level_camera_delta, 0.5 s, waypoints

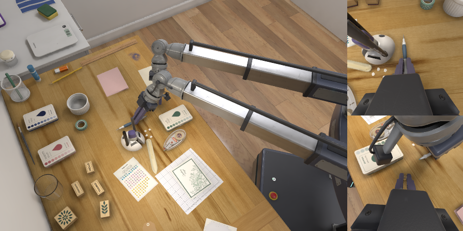R -52 1024 689, -4 79 -62, -100 0 7, 9. L -148 1031 597, -50 82 -29, -50 0 87, 8. Camera 1047, 1 86 52, 100 -2 0

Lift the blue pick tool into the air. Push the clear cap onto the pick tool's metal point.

R501491499500500500491 L500491499500500500492
